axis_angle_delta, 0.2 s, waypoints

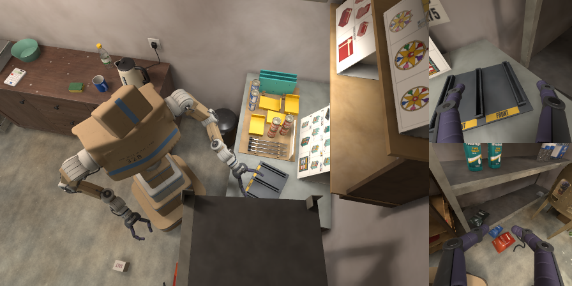R 334 -251 785, 85 11 -52, 17 -98 6, 40, tips 0 -29 146, 0 28 147. L 512 374 910, 85 19 -49, 16 -98 -9, 126, tips 0 75 146, 0 -74 147. Base. Camera 717 -42 2306, -35 26 -90, 62 78 -1

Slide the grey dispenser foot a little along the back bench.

right position: 0.0 0.0 0.0; gripper: 4.0; thumb: 0.0 0.1 0.0; index: 0.0 0.1 -0.1
left position: 1.4 1.6 -1.3; rotation: -0.46 0.28 0.84 8.9
base: 0.0 0.0 0.0
